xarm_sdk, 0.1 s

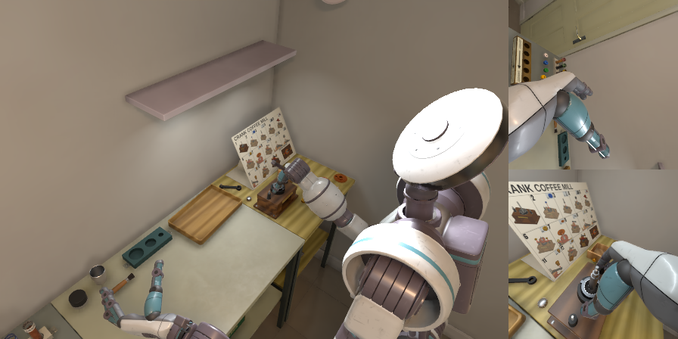R 663 -318 922, 36 11 -93, 24 -97 -2, 59, tips 21 4 153, 21 112 154, 9 54 93. L 540 543 1251, 88 -47 11, -47 -80 36, 119, tips 21 14 152, 30 -130 154, 6 -130 154. Base. Camera 38 754 2001, 46 -63 -63, -79 -62 4
right.set_servo_cartesian([663.4, -317.7, 922.4, -178.7, -22.1, 13.2])
right.set_gripper_position(419)
right.move_thumb(21.0, 4.0, 153.1)
right.move_index(21.0, 112.2, 154.3)
right.move_middle(8.6, 54.1, 93.0)
left.set_servo_cartesian([540.2, 542.7, 1251.3, 73.1, -68.1, 77.6])
left.set_gripper_position(850)
left.move_thumb(21.4, 13.5, 151.9)
left.move_index(29.9, -129.6, 153.6)
left.move_middle(5.8, -130.1, 154.5)
base.move(0.0, 0.0, 0.0)

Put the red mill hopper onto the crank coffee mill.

right.set_servo_cartesian([659.1, -321.7, 945.4, -178.7, -22.1, 13.2])
right.set_gripper_position(421)
right.move_thumb(21.0, 3.4, 153.1)
right.move_index(21.0, 112.4, 154.2)
right.move_middle(8.6, 54.1, 92.5)
left.set_servo_cartesian([539.9, 542.8, 1251.6, 73.1, -68.1, 77.7])
base.move(0.0, -0.1, 0.0)
